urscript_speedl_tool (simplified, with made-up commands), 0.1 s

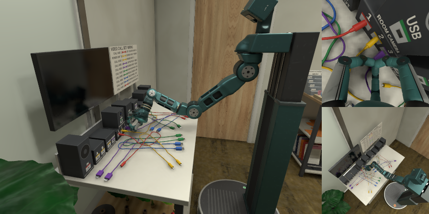R -190 505 986, -61 78 11, -14 -25 96, 0, tips 0 -10 137, 5 3 135, -9 5 138. Base. Camera 535, 0 35 94, 100 1 0

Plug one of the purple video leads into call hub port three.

speedl(in_tool([0.011, 0.007, 0.009, 0.00, 0.00, 0.00]), a=5)
rq_move(244)
set_thumb([0.000, 0.000, 0.000])
set_index([0.000, 0.000, 0.000])
set_middle([0.000, 0.000, 0.000])
set_base([0.000, 0.000, 0.00])
